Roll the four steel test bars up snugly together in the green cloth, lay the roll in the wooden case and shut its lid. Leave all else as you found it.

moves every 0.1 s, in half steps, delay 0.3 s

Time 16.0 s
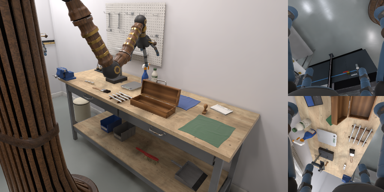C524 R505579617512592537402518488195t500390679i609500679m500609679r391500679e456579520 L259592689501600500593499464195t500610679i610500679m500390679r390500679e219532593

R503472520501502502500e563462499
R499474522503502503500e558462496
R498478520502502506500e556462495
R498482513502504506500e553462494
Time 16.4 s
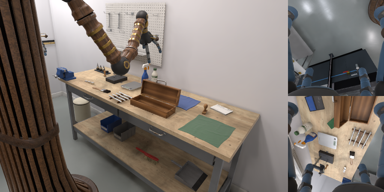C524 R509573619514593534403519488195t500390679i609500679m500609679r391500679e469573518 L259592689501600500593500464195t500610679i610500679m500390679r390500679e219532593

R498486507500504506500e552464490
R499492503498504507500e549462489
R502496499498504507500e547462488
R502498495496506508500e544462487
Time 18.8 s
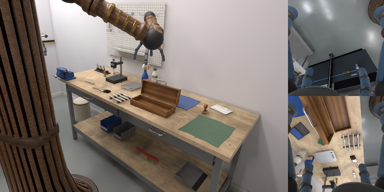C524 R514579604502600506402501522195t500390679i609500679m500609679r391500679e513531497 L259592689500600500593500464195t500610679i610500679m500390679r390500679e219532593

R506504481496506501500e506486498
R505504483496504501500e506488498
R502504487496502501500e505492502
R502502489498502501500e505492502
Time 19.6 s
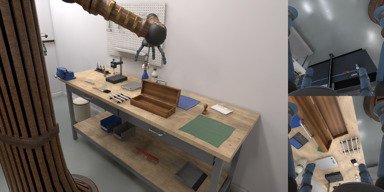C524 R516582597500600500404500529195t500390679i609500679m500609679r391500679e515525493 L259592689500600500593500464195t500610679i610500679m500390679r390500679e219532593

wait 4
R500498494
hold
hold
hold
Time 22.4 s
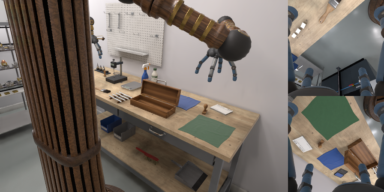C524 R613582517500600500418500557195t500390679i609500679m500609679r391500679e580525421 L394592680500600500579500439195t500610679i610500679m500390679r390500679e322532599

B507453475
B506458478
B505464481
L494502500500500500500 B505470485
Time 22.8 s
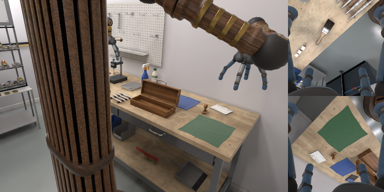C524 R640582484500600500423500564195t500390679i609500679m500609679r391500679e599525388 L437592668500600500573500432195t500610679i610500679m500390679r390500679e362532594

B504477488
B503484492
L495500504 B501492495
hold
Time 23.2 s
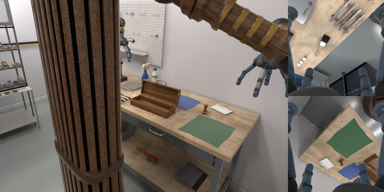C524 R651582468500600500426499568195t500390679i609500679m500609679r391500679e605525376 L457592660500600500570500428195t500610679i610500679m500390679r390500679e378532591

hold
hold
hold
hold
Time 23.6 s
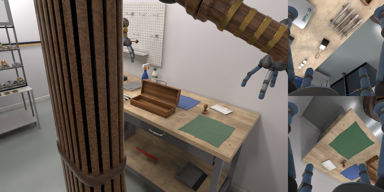C524 R653582464500600500427500569195t500390679i609500679m500609679r391500679e608525370 L462592659500600500569500427195t500610679i610500679m500390679r390500679e384532589

hold
Li502500499r498500499
Li510500496r490500496
Li517500492r483500492
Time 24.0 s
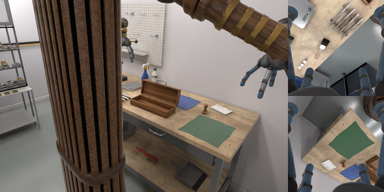C524 R653582464500600500427500569195t500390679i609500679m500609679r391500679e608525371 L461592659500600500569500428195t500610679i610500679m500390679r390500679e384532590

Li523500487r477500487
Li523500486r477500486
Li519500487r481500487
Li512500491r488500491
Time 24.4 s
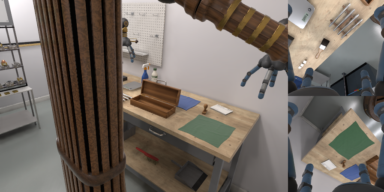C524 R653582464500600500427500569195t500390679i609500679m500609679r391500679e608525370 L462592659500600500569500428195t500610679i622500673m500390679r378500673e384532589

hold
hold
Ri502500499r498500499
Ri511500496r489500496
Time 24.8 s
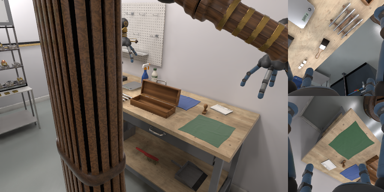C524 R653582464500600500427500569195t500390679i609500679m500609679r391500679e608525371 L461592659500600500569500428195t500610679i645500659m500390679r355500659e384532589

Ri517500492r483500492
Ri523500487r477500487
Ri525500484r475500484
Ri519500487r481500487
hold
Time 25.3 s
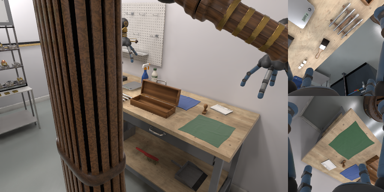C524 R653582464500600500427500569195t500390679i619500675m500609679r381500675e608525371 L462592659500600500569500428195t500610679i646500658m500390679r354500658e384532589

Ri504500496r496500496
hold
hold
R499506498e504506505 L497506497e506506504
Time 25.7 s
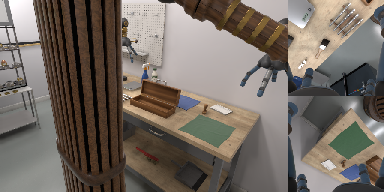C524 R653582464500600500427500569195t500390679i644500660m500609679r356500660e608525371 L462592659500600500569500428195t500610679i646500658m500390679r354500658e384532589

R499516498e504516505 L497514497e506516504
R497524497e502526506 L499524498e506524504
R497530497e502532506 L499530498e506532504
R499538498e502538506 L499538498e506538504
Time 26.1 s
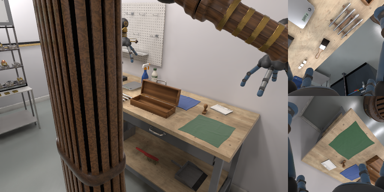C524 R653582464500600500427500569195t500390679i646500657m500609679r354500657e608526371 L461593659500600500569500428195t500610679i646500658m500390679r354500658e384533589

R499546498e502542506 L499544498e505542502
R499550498e500544506 L499548498e507544502
R499544496e502542506 L499544496e507542502
R499538496e504540505 L499538496e505540502
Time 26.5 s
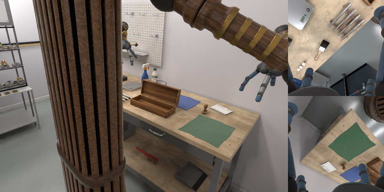C524 R653590464500600500427500569195t500390679i646500657m500609679r354500657e608533371 L461600659500600500569500428195t500610679i646500658m500390679r354500658e384540589

R499536496e504540505 L497536497e504540505
R497538499e504540505 L497538499e504540505
R497540499e504540505 L499540498e506540504
R499542498e502542506 L499542498e506542504
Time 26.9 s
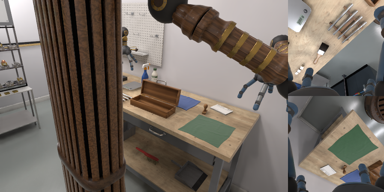C524 R653600464500600500427500569195t500390679i646500657m500609679r354500657e607542371 L462610659500600500569500428195t500610679i646500658m500390679r354500658e384549589

R499542498e502544506 L499542498e505542502
R499540498e502540506 L499538498e505540502
R499536496e504536505 L499536496e505538502
R499536496e504536505 L497536497e503538503
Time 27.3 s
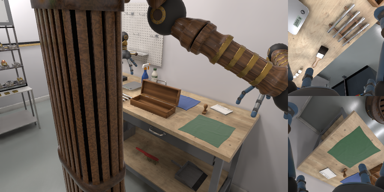C524 R653609464500600500427500569195t500390679i646500657m500609679r354500657e607552371 L461620659500600500569500428195t500610679i646500658m500390679r354500658e384558589

R497540499e504540505 L497538497e506540504
R497538499e504540505 L499538498e506540504
R499538498e502542506 L499540498e506540504
R499538498e502540506 L499536498e504538505
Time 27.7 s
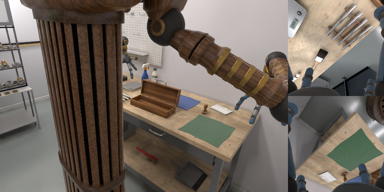C524 R653618464500600500427500569195t500390679i646500657m500609679r354500657e607560371 L461628659500600500569500428195t500610679i646500658m500390679r354500658e384567589

R499540498e504540505 L499536498e504538505
R499542496e503542503 L499540498e505542502
R499540496e501542504 L499542498e505542502
R497538499e502540506 L497538499e505540502
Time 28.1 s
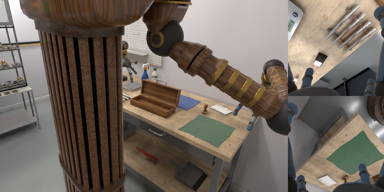C524 R653627464500600500427500569195t500390679i646500657m500609679r354500657e607570371 L461637659500600500569500428195t500610679i646500658m500390679r354500658e384576589

R497538499e504538505 L497536499e505538502
R499538498e504538505 L499538498e503538503
R499538498e504540505 L499540496e503540503
R499540498e502542506 L499540496e505542502
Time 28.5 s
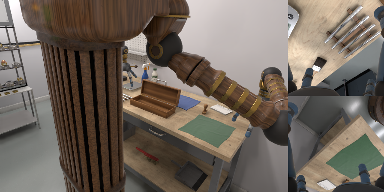C524 R653636464500600500427500569195t500390679i646500657m500609679r354500657e607579371 L461646659500600500569500428195t500610679i646500658m500390679r354500658e384586589

R499538498e502540506 L499536498e506538504
R499530498e504534505 L499528498e504534505
R497522499e506528504 L499520498e503528508
R497512497e505518502 L499512498e504518505
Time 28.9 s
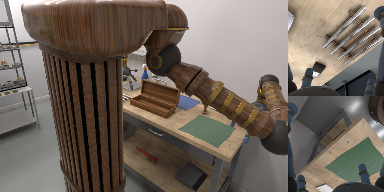C524 R653645464500600500427500569195t500390679i646500657m500609679r354500657e607588371 L461656659500600500569500428195t500610679i646500658m500390679r354500658e384595589

hold
R499500498
hold
hold
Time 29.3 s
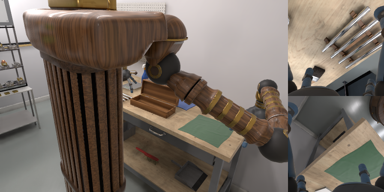C524 R653650464500600500427500569195t500390679i646500657m500609679r354500657e608594371 L461661659500600500569500428195t500610679i646500658m500390679r354500658e384601590

hold
L509522488
L517546477500498500500
L516554479
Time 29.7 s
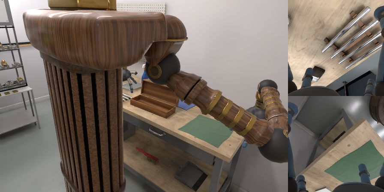C524 R653650464500600500427500569195t500390679i646500657m500609679r354500657e608594371 L462661659500600500569500428195t500610679i646500658m500390679r354500658e384601590

L511548488e510520492
L504538492e507512495
L499524496e506508498
L497510499
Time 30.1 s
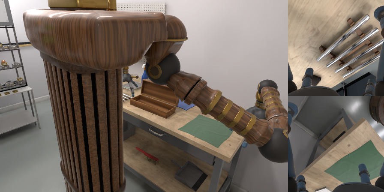C524 R653650464500600500427500569195t500390679i646500657m500609679r354500657e608594371 L465670656500600500570500428195t500610679i646500658m500390679r354500658e386606587

L499502498
hold
hold
Lt500497500m500503500
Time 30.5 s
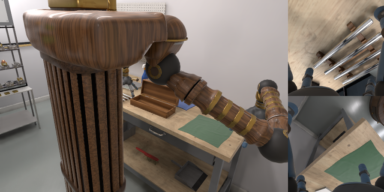C524 R653650464500600500427500569195t500390679i646500657m500609679r354500657e608594371 L465675655500600500570500428195t500610679i646500658m500390679r354500658e386608586

Lt500491500m500509500
Lt500488500m500512500
Lt500494500m500501500
Lt500495502i497500503m500510503r503500503
Lt500484504i494500505m500528505r506500505
Lt500470503i493500506m500549502r507500506
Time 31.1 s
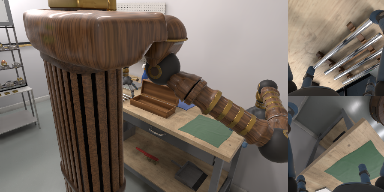C524 R653650464500600500427500569195t500390679i646500657m500609679r354500657e608594371 L465675655500600500570500428179t500599679i646500658m500400679r354500658e386608586

Lt500468502i492500506m500548500r508500506
L499494498t500465501i492500506m500550498r508500506
L499468496i492500506r508500506
L499438490t500466500i492500505m500551498r508500505
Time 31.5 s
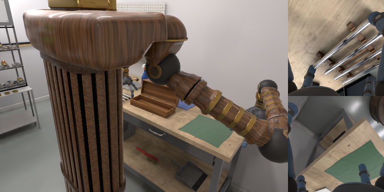C524 R653650464500600500427500569195t500390679i646500657m500609679r354500657e608594371 L465675655500600500570500428173t500597681i640500663m500404681r360500663e386608586

L496426470t500467500i492500505m500550498r508500505e484480503
L493432445t500469501i492500505m500548499r508500505e475486494
L493440420500498500500t500471501i492500505m500545499r508500505e456472490
L492448399t500473502m500542500e439440496
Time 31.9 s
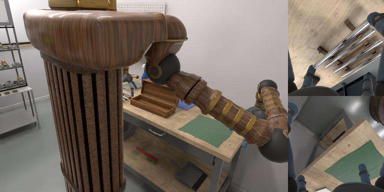C524 R653651464500600500427500569195t500390679i646500657m500609679r354500657e608594371 L465666654500600500570500428173t500596680i630500670m500404681r370500670e385606587

L490452389t500474502m500539501e434420500
L492456386t500476502m499537501e446434496
L508460391t500472502m499540501e469440507
L527468397t500467501m500547499e493458517
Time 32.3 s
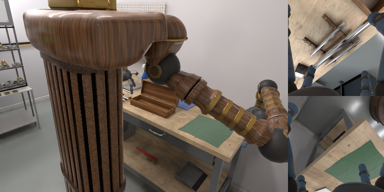C524 R653650464500600500427500569195t500390679i646500657m500609679r354500657e608594371 L464654635500600502570501429173t500597680i621500675m500404681r379500675e374599585

L552480407496498499500t500465501m501549498e522462537
L573492413m501550498e548472553
L585496417e573498555
L590498417e588520551
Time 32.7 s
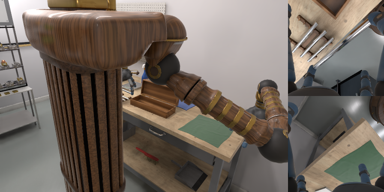C524 R653650464500600500427500569195t500390679i646500657m500609679r354500657e608594371 L467647612500600502570501429173t500597680i621500676m499405681r379500676e366586585

L592498419e602526549
L590498419e606530543
L590496417e613528538
L590498419499498498500e620526534
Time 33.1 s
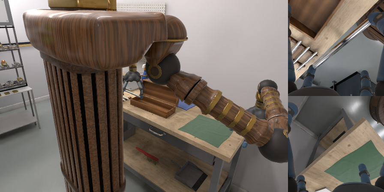C524 R653651464500600500427500569195t500390679i646500657m500609679r354500657e608594371 L486646594500600500571501430173t500597680i621500676m500405681r379500676e380584596

L588498420e626524525
L588498420e627522518
L588498420e631520511
L589498422e632518502
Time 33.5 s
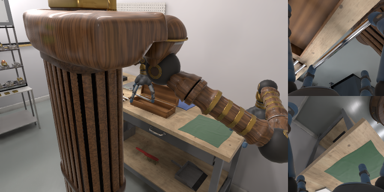C524 R653651464500600500427500569195t500390679i646500657m500609679r354500657e608594371 L507646577500600500572501430173t500597680i621500676m500405681r379500676e405590605

L591502427499500498500e629516492
L595506432e625530477
L598512442e618544460
L602518453499500498500e609542455
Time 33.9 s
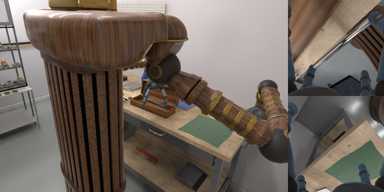C524 R653651464500600500427500569195t500390679i646500657m500609679r354500657e608594371 L528646559499600500572501430173t500597680i621500676m500405681r379500676e434595608

L605524461
L607526462
L608524464501498496500m499549498e597494461
L609524466e594488460
